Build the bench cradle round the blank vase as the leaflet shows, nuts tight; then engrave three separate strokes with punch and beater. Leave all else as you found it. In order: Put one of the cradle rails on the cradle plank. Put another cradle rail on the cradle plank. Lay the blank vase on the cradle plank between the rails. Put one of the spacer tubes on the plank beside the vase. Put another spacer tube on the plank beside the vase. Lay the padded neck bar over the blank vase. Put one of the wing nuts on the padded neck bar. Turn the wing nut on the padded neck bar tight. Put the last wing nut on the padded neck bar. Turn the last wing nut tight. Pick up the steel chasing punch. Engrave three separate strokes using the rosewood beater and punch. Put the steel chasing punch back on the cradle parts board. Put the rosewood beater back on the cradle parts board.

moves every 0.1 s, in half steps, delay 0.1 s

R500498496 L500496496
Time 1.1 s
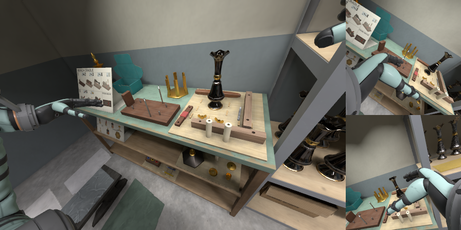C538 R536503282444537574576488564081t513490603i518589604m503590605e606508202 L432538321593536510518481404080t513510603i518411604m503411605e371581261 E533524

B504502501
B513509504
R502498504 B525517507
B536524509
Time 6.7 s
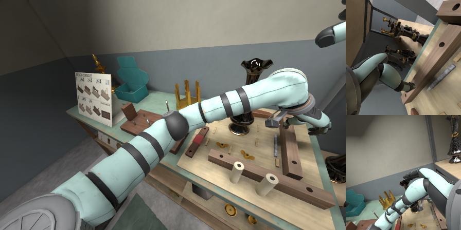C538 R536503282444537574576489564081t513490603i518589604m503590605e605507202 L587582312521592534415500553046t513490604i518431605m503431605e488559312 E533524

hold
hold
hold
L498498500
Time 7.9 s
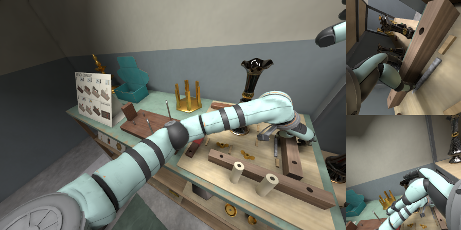C538 R536503282444537574576489564081t513490603i518589604m503590605e605507202 L588596313522591535415500553046t513490604i518431605m503431605e488568310 E533524

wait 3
L496494498
L494494498
hold
hold
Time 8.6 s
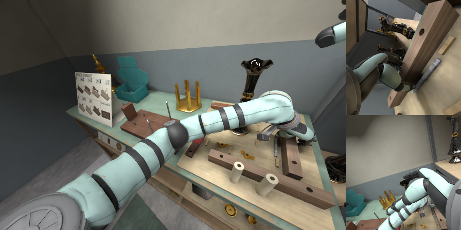C538 R536503282444537574576489564081t513490603i518589604m503590605e605507202 L587596313522591535415500553046t513490604i518431605m503431605e487568311 E533524

Lt500498500i500502500m500502500
Lt500494500i500505500m500505500
Lm500505500
Li500505500m500505500
Lt500496500i500505500m500505500
Lt500496500i500505500m500505500
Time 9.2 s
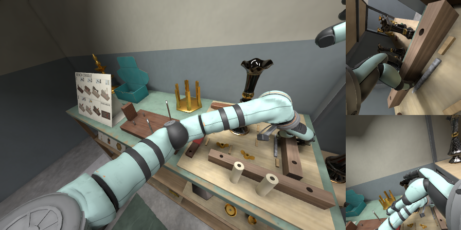C538 R536503282444537574576489564081t513490603i518589604m503590605e605507202 L587596313522591535415500553036t513485604i518436605m504436605e487568311 E533524

Li500504500m500505500
Lt500496500i500504500m500505500
Lt500496500i500504500m500505500
Lt500499500i500502500m500500499
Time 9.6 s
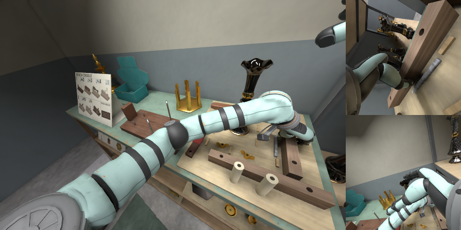C538 R536503282444537574576489564081t513490603i518589604m503590605e605507202 L587596313522591535415500553026t513481605i518442605m504442606e487568311 E533524

Lt500493499i500504499m500503499
Lt501484496i500509498m500505498
Lt502476492i499514495m500509497
Li499514495
Lt502476492i499516495m500510497
Lt502477492
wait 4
L498494500
L498478498
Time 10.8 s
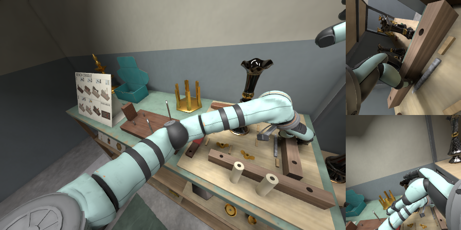C538 R536503282444537574576489564081t513490603i518589604m503590605e605507202 L587596313522591535416500554023t513479604i517443605m503443605e487568311 E533524

L496456494
L494444486500500500500
L494440480
L493424476
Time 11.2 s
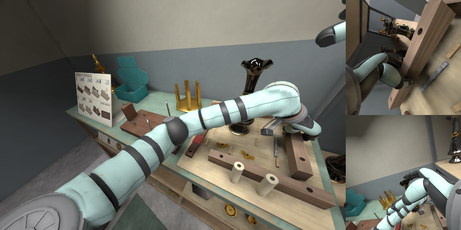C538 R536503282444537574576489564081t513490603i518589604m503590605e605507202 L587587312522591535416500553023t514479604i517443605m503443605e488564311 E533524

L494404478
L494394490
L492390504
L490390514
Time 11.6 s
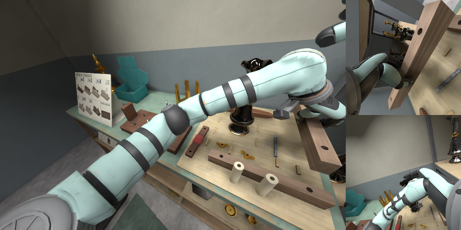C538 R536503282444537574576489564081t513490603i518589604m503590605e605507202 L586567309522591535416500554023t514479604i517443605m503443605e489553312 E533524

L490392520
L487394524
L479394526t500477492
L469400529500494500500
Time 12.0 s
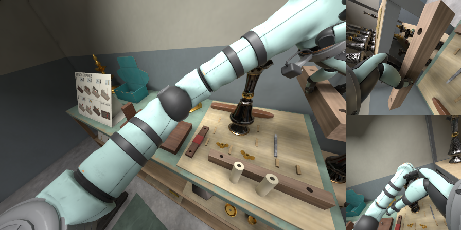C538 R536503282444537574576489564081t513490603i518589604m503590605e605507202 L584544314522591535416500554023t514479604i517443605m503443605e491538310 E533524

L459406533500488500500
L449416537502478500500
L441430539502468500500
L435444541500464500500
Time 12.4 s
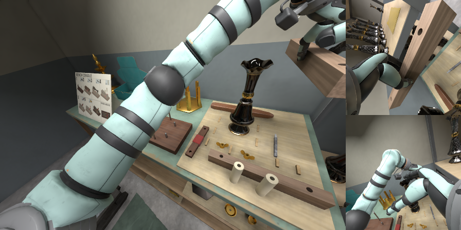C538 R536503282444537574576489564081t513490603i518589604m503590605e605507202 L574525322517591537409500542023t513479604i517443605m503443605e488525310 E533524

L431458544500464500500
L451474529500476500500
L480488508500490500500
hold
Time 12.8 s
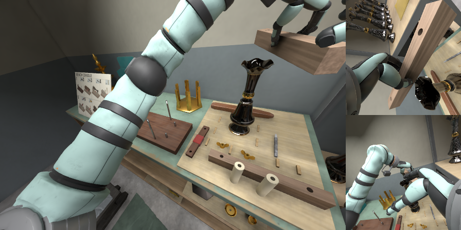C538 R536503282444537574576489564081t513490603i518589604m503590605e606507202 L563518329509591540403500522023t513479604i517443605m503443605e479520313 E533524

hold
hold
L496496498
hold
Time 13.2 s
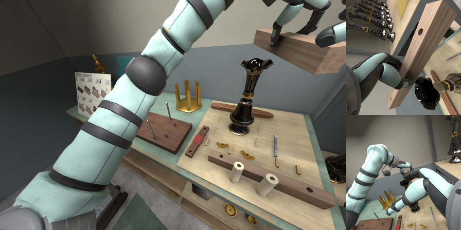C538 R536503282444537574576489564081t513490603i518589604m503590605e605507202 L563518329509591540402500522023t513479604i517443605m503443605e479520314 E533524

L494496498
hold
hold
L460494519500484500500
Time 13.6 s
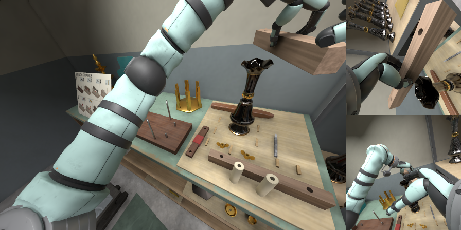C538 R536503282444537574576489564081t513490603i518589604m503590605e605507202 L563518329509591540402500522023t513479604i517443605m503443605e479520314 E533524

L423492542500468500500
L405494550500464500500
L403496548500464500500
L403498546500466502500
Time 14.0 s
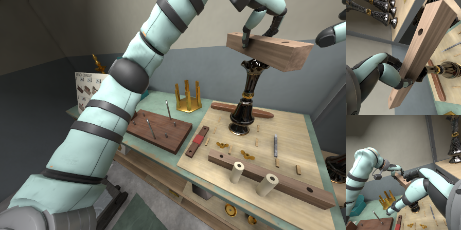C538 R536503282444537574576489564081t513490603i518589604m503590605e606507202 L547517338500591541400500500023t513479604i517443605m503443606e468520319 E533524

L403498544500466502500
L401498540500466500500
L399500536500468500500
L399500534498470502500
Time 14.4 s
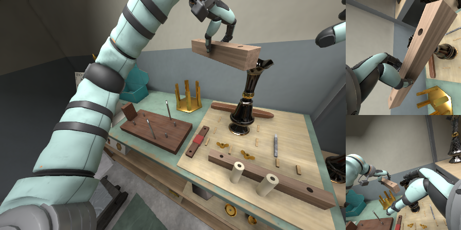C538 R536503282444537574576489564081t513490603i518589604m503590605e606507202 L525518348490591540403501475023t513479604i517443605m503443606e450520322 E533524

L399502530498470502500
L399506528500470502500
L397510526500472502500
L398514522500472500500
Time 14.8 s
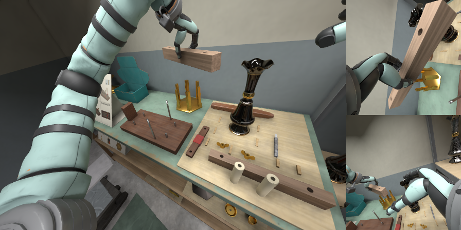C538 R536503282444537574576489564081t513490603i518589604m503590605e606507202 L503521355481591537411500454023t513479604i517443605m503443606e432520321 E533524

L400522520500470500500
L404534520500468502500
L410546516498466502500
L424562510498470502500
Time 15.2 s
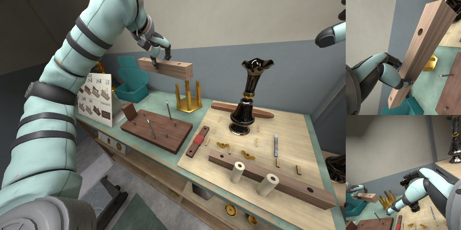C538 R536503282444537574576489564081t513490603i518589604m503590605e606507202 L481528360473591531424500435023t513479604i517443605m503443606e415523317 E533524

L438576505500474502500
L450586499500480500500
L462592493500486500500
L474594491500490500500
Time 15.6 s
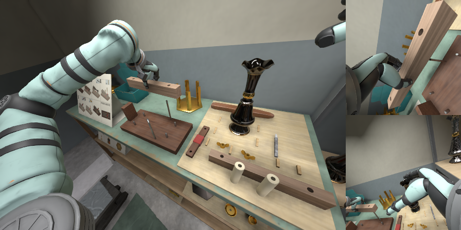C538 R536503282444537574576489564081t513490603i518589604m503590605e606507202 L468547362468591526437500422023t513479604i517443605m503443606e401526310 E533524

L482596492498490500500
L490588498498492500500
L498580506500494500500
L502574512500494500500
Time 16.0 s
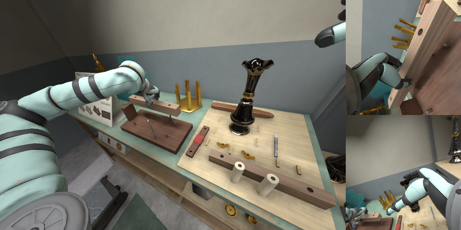C538 R536503282444537574576489564081t513490603i518589604m503590605e606507202 L464568361466591523443500418023t513479604i517443605m503443606e396529306 E533524

L502566512500494500500
L502536506500496500500
hold
hold
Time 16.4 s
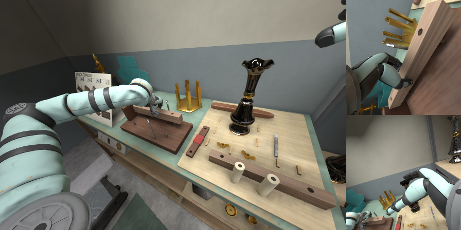C538 R536503282444537574576489564081t513490603i518589604m503590605e606507202 L465580364465591522446499416023t513479604i517443605m503443606e397533309 E533524

hold
hold
hold
L502496498
L506494496
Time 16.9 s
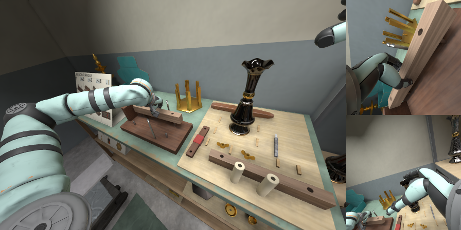C538 R536503282444537574576489564081t513490603i518589604m503590605e606507202 L465580364465591522446499416023t513479604i517443605m503443606e397533309 E533524

hold
hold
hold
L500504500502502500500
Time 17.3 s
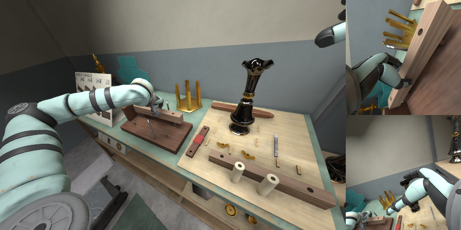C538 R536503282444537574576489564081t513490603i518589604m503590605e606507202 L465580364465591522446499416023t513479604i517443605m503443606e398533309 E533524

L502512502502502502500
L502508500502502502500t500477492m501510496
L500502500
L500500498
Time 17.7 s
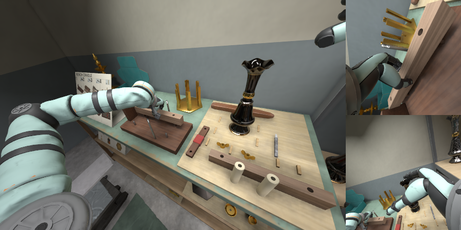C538 R536503282444537574576489564081t513490603i518589604m503590605e606507202 L466583364465591523445500417023t513479604i517443605m503443606e398534310 E533524

L500500496
L500502496
L500502498
hold
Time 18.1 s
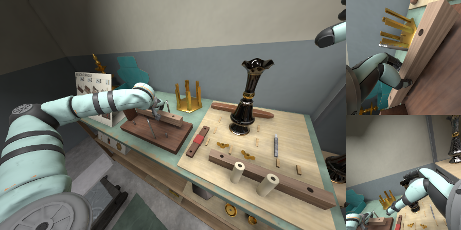C538 R536503282444537574576488564081t513490603i518589604m503590605e606507202 L466584365465591524445500417023t512479604i517444605m504443605e398534310 E533524

L500500498
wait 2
L500494498
L500488498
L500486498502498500500
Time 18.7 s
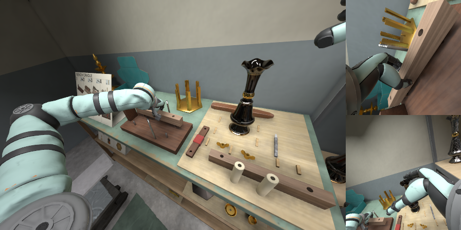C538 R536503282444537574576489564081t513490603i518589604m503590605e606508202 L466584365465591523445500417023t511479604i517444605m504443605e398534310 E533524

L500488496502496500500
L500494496t503476492
L500498496
L500500498
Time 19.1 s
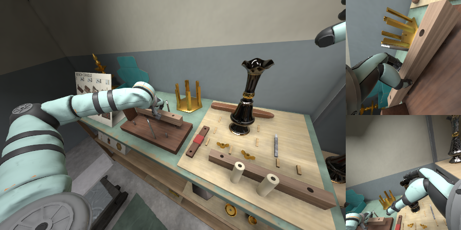C538 R536503282444537574576489564081t513490603i518589604m503590605e606507202 L465583365464590523446500416023t511479604i517444605m504443605e398534310 E533524

L502502498
L502502496
L500502496
hold
